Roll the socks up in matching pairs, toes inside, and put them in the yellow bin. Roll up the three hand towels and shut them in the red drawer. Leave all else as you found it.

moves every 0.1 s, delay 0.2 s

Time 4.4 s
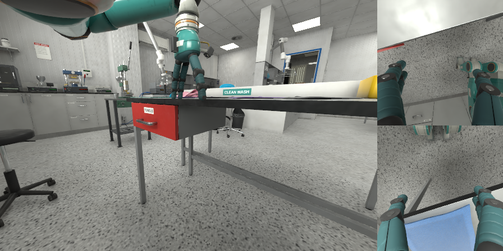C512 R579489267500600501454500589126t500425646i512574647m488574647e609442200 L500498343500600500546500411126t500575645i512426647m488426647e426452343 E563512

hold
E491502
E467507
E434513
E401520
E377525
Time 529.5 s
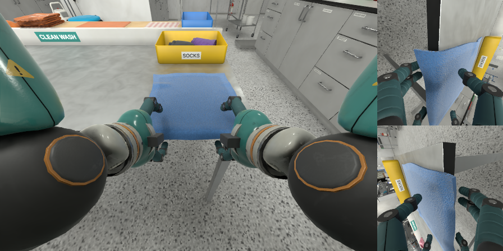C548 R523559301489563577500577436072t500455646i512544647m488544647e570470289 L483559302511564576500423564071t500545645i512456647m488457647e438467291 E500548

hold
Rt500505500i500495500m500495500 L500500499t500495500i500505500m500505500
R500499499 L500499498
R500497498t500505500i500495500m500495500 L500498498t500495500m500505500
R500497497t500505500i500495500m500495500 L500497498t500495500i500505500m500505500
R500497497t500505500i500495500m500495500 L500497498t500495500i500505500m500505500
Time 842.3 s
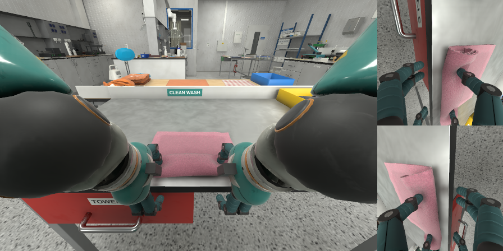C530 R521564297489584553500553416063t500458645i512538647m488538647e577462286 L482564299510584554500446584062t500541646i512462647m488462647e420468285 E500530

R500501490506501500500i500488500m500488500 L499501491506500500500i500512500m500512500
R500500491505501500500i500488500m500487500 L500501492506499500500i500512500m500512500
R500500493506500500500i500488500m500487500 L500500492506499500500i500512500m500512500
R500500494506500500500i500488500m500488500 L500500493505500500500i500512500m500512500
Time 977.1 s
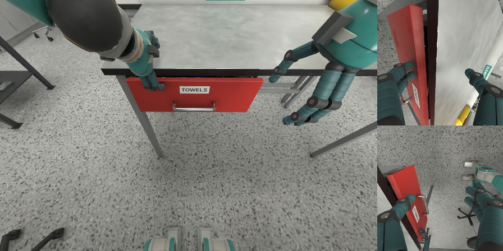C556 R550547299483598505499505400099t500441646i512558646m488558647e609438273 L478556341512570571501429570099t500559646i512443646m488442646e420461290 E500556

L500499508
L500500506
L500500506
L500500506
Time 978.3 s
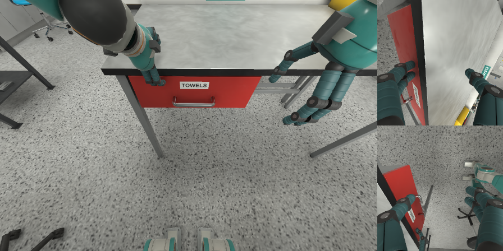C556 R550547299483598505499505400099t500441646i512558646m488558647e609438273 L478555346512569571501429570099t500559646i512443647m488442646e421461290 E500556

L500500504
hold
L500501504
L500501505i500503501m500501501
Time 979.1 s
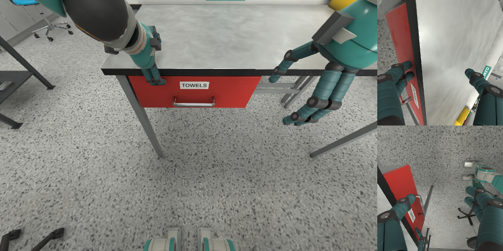C556 R550547299483598505499505400099t500441646i512558646m488558647e609438273 L478555348512570570501429571102t500559646i512439646m488440646e422461291 E500556

Li500507501m500503501
hold
Li500507502
hold
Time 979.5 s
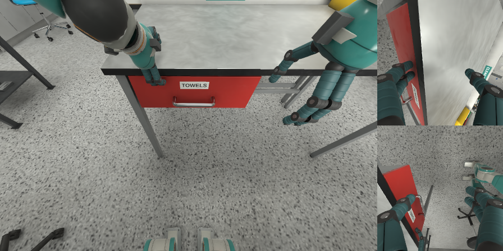C556 R550547299483598505499505400099t500441646i512558646m488558647e609438273 L478556347512570570501429571101t500559646i512440646m488441647e421461290 E500556

L499499501t500504500i500503502m500499500
L499497491502499500500t500512500i500494502m500489500
L499495477t500513500i500491502m500484500
L500492472501500500500i500486499
L500487478502500501500t500506500
L501481484
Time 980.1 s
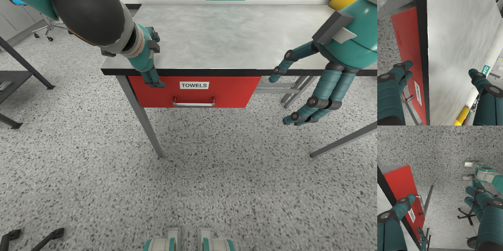C556 R550547299483598505499505400099t500441646i512558646m488558647e609438272 L478554342512569571500428570118t500569646i512436648m488432647e420460290 E500556

L502475487502500500500
L502468491503500500500m500501500
L503464493
L502474496501499501500
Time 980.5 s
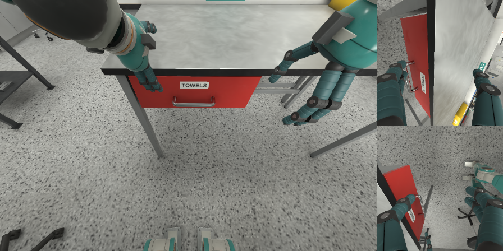C556 R550547299483598505499505400099t500441646i512558646m488558647e609438273 L478548335511568573501427568126t500575646i512427647m488425647e417455289 E500556

L501489499
L500499500501500500500
hold
L500500500500500500500
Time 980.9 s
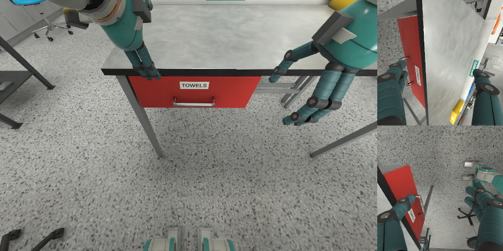C556 R550547299483598505499505400099t500441646i512558646m488558647e609438273 L479535332510566575501425566126t500575646i512427647m488426647e416448288 E500556

hold
L501499500
L505484501e503485499
L510463502501501499500e504470496
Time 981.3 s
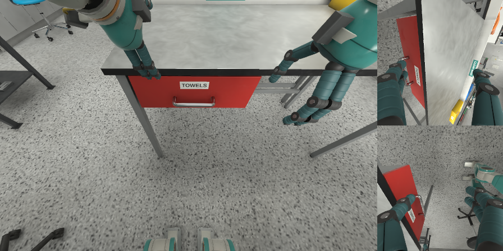C556 R550547299483598505499505400099t500441646i512558646m488558647e609438273 L479535332510565575501425566126t500575646i512427647m488426647e416448288 E500556

L513451504502501500500
L513451505503500500500
L514451507503500500500
L513451508503500500500
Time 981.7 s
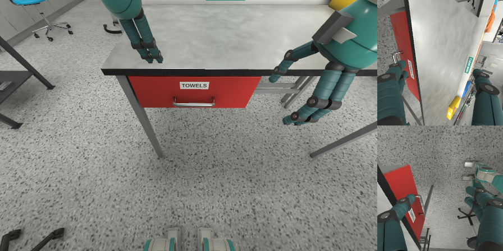C556 R550547299483598505499505400099t500441646i512558646m488558647e609438273 L482522333511564576501423564126t500575646i512427647m488426647e417438287 E500556

L514452509504500500500
L515452509504500500500
L515452509503500500500
L515452510503500500500e510472488
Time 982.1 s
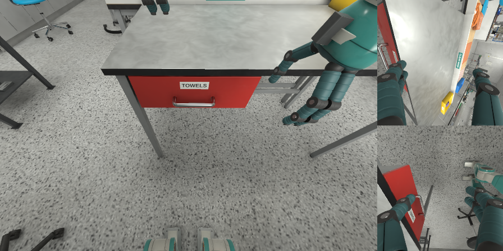C556 R550547299483598505499505400099t500441646i512558646m488558647e609438273 L488503336512561579501421561126t500575646i512427647m488426647e419425283 E500556

L516453511503500500500
L517453512503500500500
L517453513503500500500
L517454514503500500500
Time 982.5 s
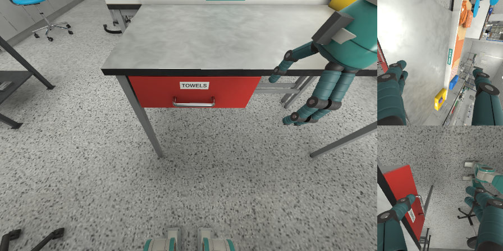C556 R550547299483598505499505400099t500441646i512558646m488558647e609438273 L495479341512556582500418557126t500575646i512427647m488426647e423413278 E500556

L517454515503500500500
L518454515503500500500
L519455516504500500500
L519455517504500500500e519490495
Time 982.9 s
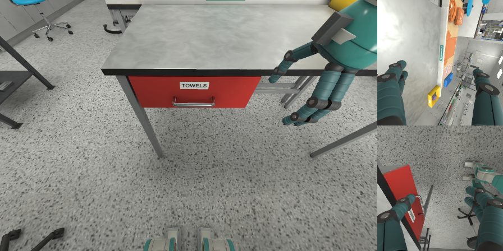C556 R550547299483598505499505400099t500441646i512558646m488558647e609438273 L503459347511553584500415553126t500575646i512427647m488426647e428406275 E500556

L519456518503500500500e521491495
L520456517503501500500e523493496
L513471511
L505489505
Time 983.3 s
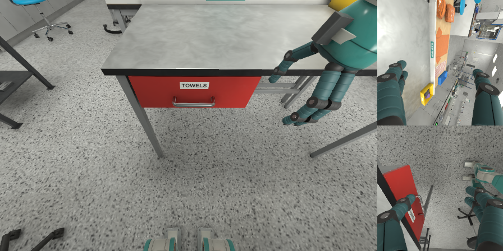C556 R550547299483598505499505400099t500441646i512558646m488558647e609438273 L511439355511549587501413549126t500575646i512427647m488426647e437402273 E500556

hold
hold
R500499500t500498500i500502500m500502500 L496508494499500499500
R500498499t500489500i500511500m500511500 L491517487496500499500
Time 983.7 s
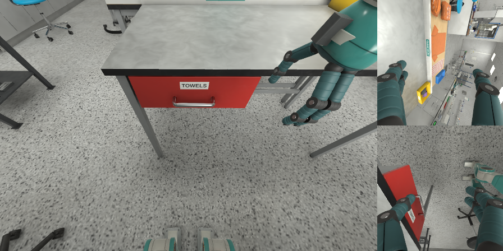C556 R550547299483598505499505400099t500441646i512558646m488558647e609439273 L515431358512548587501412548126t500575646i512427647m488426647e441401272 E500556

R500496499t500485500i500515500m500516499 L486527482493500500500
R500495499t500488500i500514500m500513500 L483534478491500500500
R500495499t500493500i500507500 L481538475490500500500
R500496499501500500500m500502500 L480538475490500500500e476503498
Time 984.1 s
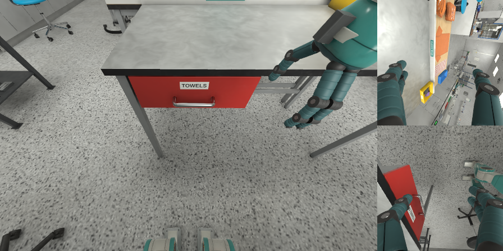C556 R550547299483598505499505400111t500435646i512564647m488564647e609438272 L512436354512551585500414551126t500575646i512427647m488426647e436402272 E500556

R500496499 L480537476489500499500e477504498
R500495499 L480538476489501499500e479506499
R500494499 L480538476490501500500
R500495499 L480539476489500500500
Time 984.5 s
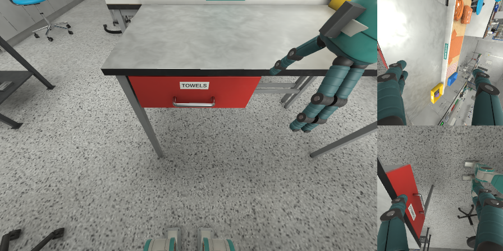C556 R550544298483598506499506400126t500425646i512574647m488574647e610437271 L503455342513564576500424565126t500575646i512426647m488426647e426404272 E500556

R500496499 L480538477489500500500
R500496499501500500500 L479538477489500500500
R500495499 L479538477490501500500
R500495499 L479538478490501499500
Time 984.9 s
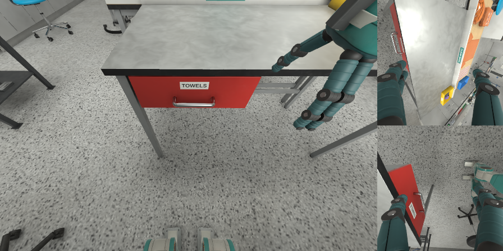C556 R550542298483598506499506400126t500425646i512574647m488574646e611435270 L494472331514575565500435576126t500575646i512426647m488426647e417408272 E500556

R500495499 L479538478489500499500e482512499
R500495499 L479538478488500500500
R500495499 L479538479488500500500
R500495499501500500500 L478538480488500499500
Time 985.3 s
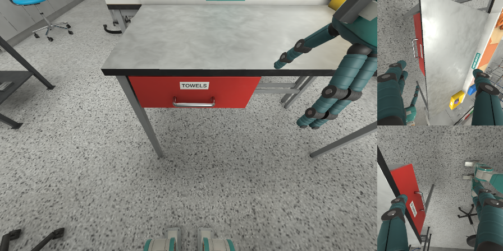C556 R550540297483598507499507400126t500425646i512574647m488574646e611434269 L485489321515584552500447585126t500575646i512426647m488426647e408414272 E500556

R500496499 L477538480488501499500
R500496499 L477538479488501499500
R500495499 L477538480488500499500e486517498
R500495499 L478538480488500500500e487516498
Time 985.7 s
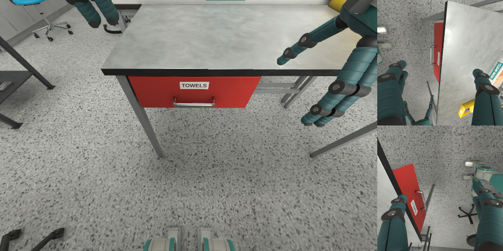C556 R550538297483598508499508400126t500425646i512574647m488574646e612433268 L475506311516592536500463593126t500575646i512426647m488426647e400421272 E500556

R500495499 L477538480488500500500e486518498
R500495499501500500500 L477537482489500499500e486518497
R500497499 L481531485491500499500
R500497500 L487521490494500500500
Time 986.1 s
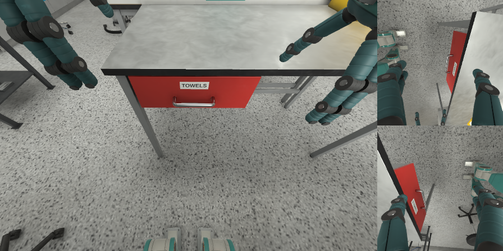C556 R550535297482598508499508400126t500425646i512574647m488574646e613432267 L465523302517597519500480598126t500575646i512426647m488426647e393429271 E500556

L493511495497500500500
R500500500 L498504498
hold
hold
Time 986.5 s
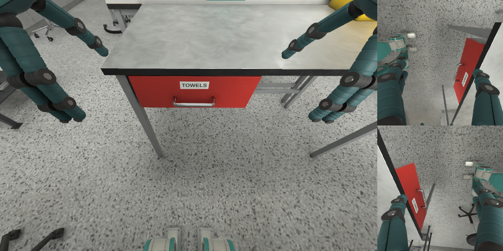C556 R550534296483598509499509400126t500425646i512574647m488574646e613431266 L459533297517598510500490599126t500575646i512426647m488426647e390434270 E500556

hold
hold
hold
hold
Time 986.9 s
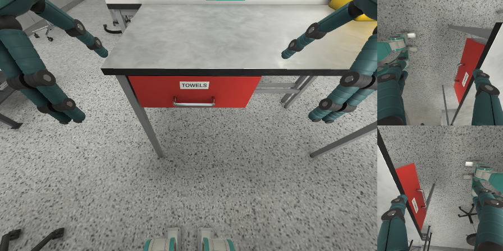C556 R550534296483598509499509400126t500425646i512574647m488574646e613431266 L458533297518598510500490600126t500575646i512426647m488426647e390434270 E500556

hold
hold
hold
hold
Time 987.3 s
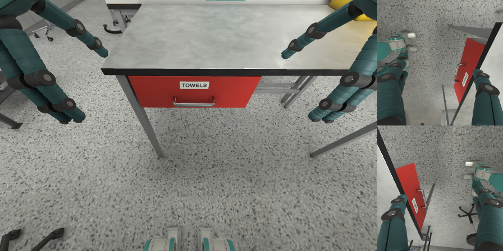C556 R550534296483598509499509400126t500425646i512574647m488574646e613431266 L459533297517598510500490600126t500575646i512426647m488426647e390434270 E500556

done
